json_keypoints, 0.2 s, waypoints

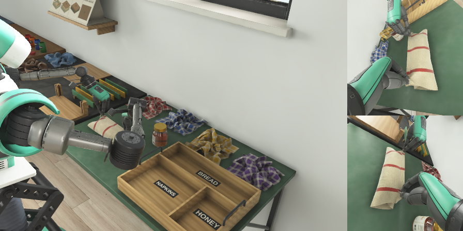R 517 -77 68, 1 0 -100, 39 92 0, 0, tips 18 47 123, 22 59 126, 5 49 126, -13 47 122, -28 49 109. L 525 142 68, 0 -1 -100, -39 92 -1, 0, tips 11 -43 125, 16 -55 126, 6 -45 63, -10 -43 56, -22 -42 51. Base. Camera -212 -1034 888, 62 58 -52, 70 -71 5
{"right": {"points": [516.3, -77.1, 188.2, 513.2, -86.5, 68.2, 520.9, -68.0, 68.2], "thumb": [17.7, 47.0, 123.4], "index": [21.9, 58.8, 125.7], "middle": [4.9, 48.6, 126.4], "ring": [-12.6, 47.3, 121.8], "little": [-28.0, 49.1, 109.1]}, "left": {"points": [525.7, 143.0, 188.3, 521.3, 151.3, 68.3, 529.1, 132.9, 68.4], "thumb": [11.4, -42.8, 125.2], "index": [16.0, -54.6, 126.4], "middle": [6.2, -44.9, 63.0], "ring": [-10.0, -43.4, 55.6], "little": [-21.9, -41.7, 50.7]}, "base": [0.0, 0.0, 0.000]}

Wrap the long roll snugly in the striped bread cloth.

{"right": {"points": [526.0, -77.5, 154.3, 523.0, -87.9, 34.3, 531.8, -68.9, 34.3], "thumb": [18.4, 71.0, 111.0], "index": [20.1, 43.6, 119.7], "middle": [4.6, 38.8, 121.3], "ring": [-12.6, 48.0, 121.8], "little": [-27.8, 49.4, 109.1]}, "left": {"points": [536.8, 144.3, 155.4, 532.1, 153.4, 35.5, 540.6, 135.3, 35.4], "thumb": [16.9, -63.3, 117.6], "index": [20.8, -31.2, 116.9], "ring": [-10.4, -42.9, 55.6], "little": [-21.2, -40.8, 51.5]}, "base": [0.5, 0.4, 0.000]}
